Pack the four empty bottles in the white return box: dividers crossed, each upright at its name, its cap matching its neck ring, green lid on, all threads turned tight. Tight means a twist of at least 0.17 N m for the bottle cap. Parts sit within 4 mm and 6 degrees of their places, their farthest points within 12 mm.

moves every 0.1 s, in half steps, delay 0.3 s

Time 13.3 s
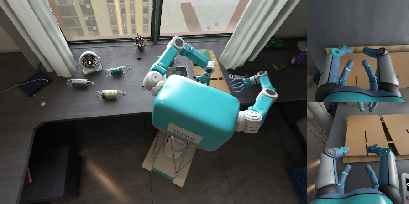C560 R672779448417556494534559573058t500465623i536500623m500536623r464500623e686725389 L608780451500600500424500565036t500525623i525500623m500475623r475500623e544697467

R502496497 L499500497
R503496495 L502504497
R505494496 L502506497
R505494496 L502508497
R502494497500502500500 L502508497
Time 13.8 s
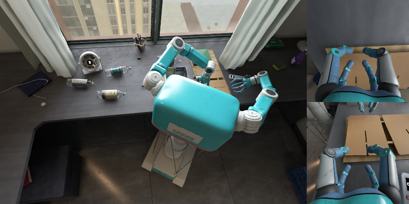C560 R672779448417556494534559573058t500465623i536500623m500536623r464500623e687725389 L608781451500600500424500565036t500525623i525500623m500475623r475500623e544697467

L502508497
R501496498 L502508497
L501508498
L501508498
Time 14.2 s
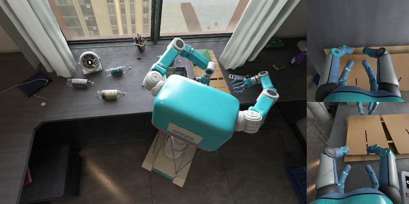C560 R673778447417556494535559573058t500465623i536500623m500536623r464500623e688725388 L609783450500600500424500565036t500525623i525500623m500475623r475500623e545699467

L499508497
L498508499
L498510499
L498510499
